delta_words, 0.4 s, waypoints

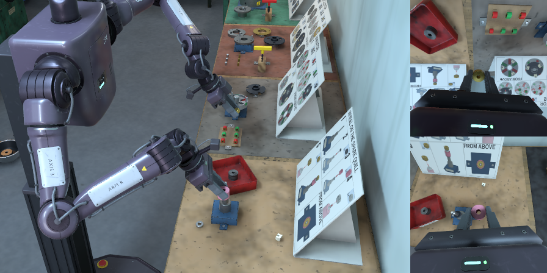R 36 907 1026, 61 79 1, 2 0 -100, 33. L 91 898 1434, 61 79 0, 15 -11 98, 27. Base. Camera 1082, -1 57 82, 100 1 0

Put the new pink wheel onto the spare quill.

R right 10 up 6 away 74 ccw 11 close 33 L away 1 tipaway 0 close 27 B500500500
